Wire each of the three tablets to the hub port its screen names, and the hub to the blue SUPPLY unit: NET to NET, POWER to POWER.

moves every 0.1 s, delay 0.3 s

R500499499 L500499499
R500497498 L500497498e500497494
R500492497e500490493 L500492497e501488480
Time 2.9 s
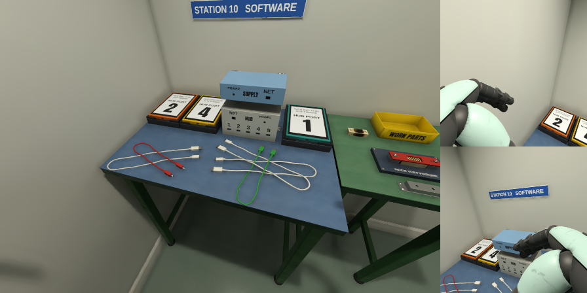C542 R558510292417554513513495599081t513490603i518589604m503590605e631543231 L411502293557562554562511422081t513510603i518411604m503411605e368541228 E510526

R500486496501500500500e500481488 L500486496501500500500e503478470
R500480495e499477488 L500481495e504471467
R500477496e498474490 L499477495e504466470
R500474498e498470491 L499473498e504461472
R500474500e498471492 L500474499e504461476
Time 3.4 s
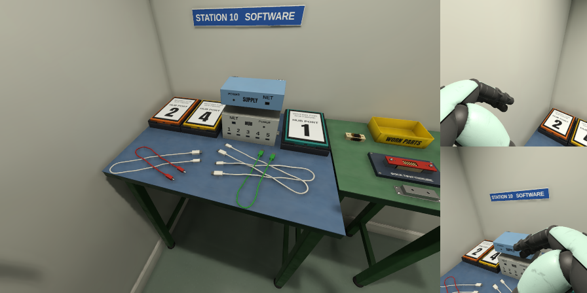C541 R559510294417554514513494599081t513490603i518589604m503590605e632541230 L412502295557561554561511422081t513510603i518411604m503411605e370538220 E510526

R500478500e498474493 L500478499e503467480
R500480500e498478493 L500480500501500500500e502470484
R500480499e498478494 L500479500e502470486
R500481499e498479494 L500480499e502471487
R500482499e498480495 L500481498e501473489
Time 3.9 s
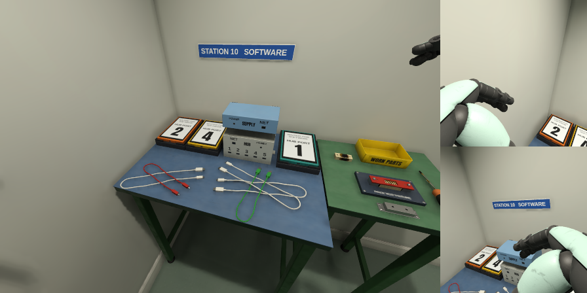C537 R560513303417554514513494599081t513490603i518589604m503590605e632541234 L413504304558561554561512422081t513510603i518411604m503411605e373533217 E510526

R500480499e498479495 L500480499e501471489
R501478500e498477495 L500479499e502469489
R500478500e498477496 L500479499e502469490
R500479499e498478496 L500479500e502469491
R500478500e498478497 L500477500e502468492
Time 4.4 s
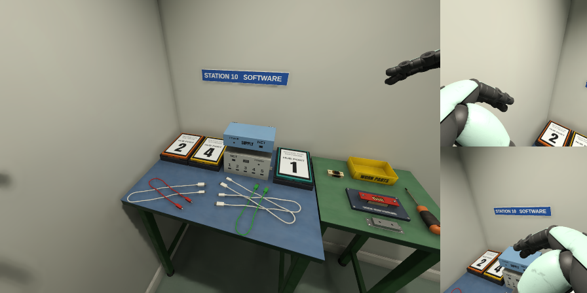C533 R562516310417554514513495599081t513490603i518589604m503590605e632543239 L415507312558561554561512422081t513510603i518411604m503411605e376531218 E510526

R500479500e498478497 L500478499e502469492
R500478500e498477496 L500478500e503468492
R500478499e498477496 L500479500499500500500e503468492
R501478499e498477497 L500478499e504469493
R501481500e498479497 L500479499e504471493
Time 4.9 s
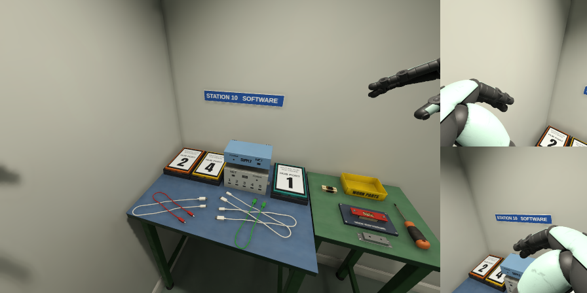C531 R563518317417554514513494599081t513490603i518589604m503590605e633545243 L416509318558561554561512422081t513510603i518411604m503411605e378529220 E510526

R500482500e499480497 L500482500e504472492
R500484500e499481496 L500484500e504472491
R500489500e500485496 L500489500e505476491
R500495500499500500500e500492498 Le506485493
hold
